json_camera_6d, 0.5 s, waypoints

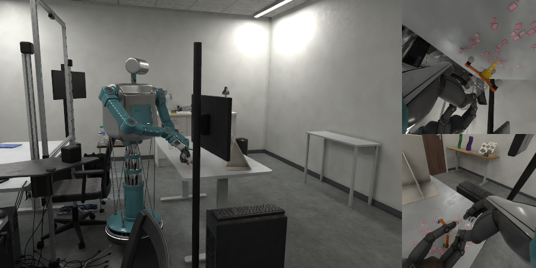R -113 154 2099, 37 76 53, 60 24 -76, 29, tips 14 27 124, 25 68 125, 7 74 126. L -96 178 2127, 43 5 -90, 58 -78 24, 20, tips 14 -35 122, 23 -70 125, 7 -70 125. Base. Camera 626, 1 -99 -17
{"right": {"position": [-0.113, 0.154, 2.099], "rotation": [0.710, -0.598, 0.373, 0.602, 0.241, -0.761], "gripper": 0.029, "thumb": [0.014, 0.027, 0.124], "index": [0.025, 0.068, 0.125], "middle": [0.007, 0.074, 0.126]}, "left": {"position": [-0.096, 0.178, 2.127], "rotation": [0.689, 0.627, 0.363, 0.583, -0.777, 0.237], "gripper": 0.020, "thumb": [0.014, -0.035, 0.122], "index": [0.023, -0.070, 0.125], "middle": [0.007, -0.070, 0.125]}, "base": [0.000, 0.000, 0.000]}

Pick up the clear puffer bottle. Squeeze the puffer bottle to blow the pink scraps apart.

{"right": {"position": [-0.114, 0.143, 2.097], "rotation": [0.708, -0.598, 0.375, 0.605, 0.241, -0.759], "gripper": 0.064, "thumb": [0.015, 0.006, 0.124], "index": [0.024, 0.088, 0.125], "middle": [0.007, 0.093, 0.124]}, "left": {"position": [-0.096, 0.167, 2.125], "rotation": [0.690, 0.627, 0.362, 0.582, -0.777, 0.238], "gripper": 0.010, "thumb": [0.016, -0.043, 0.121], "index": [0.023, -0.066, 0.124], "middle": [0.007, -0.066, 0.124]}, "base": [0.000, 0.000, 0.000]}
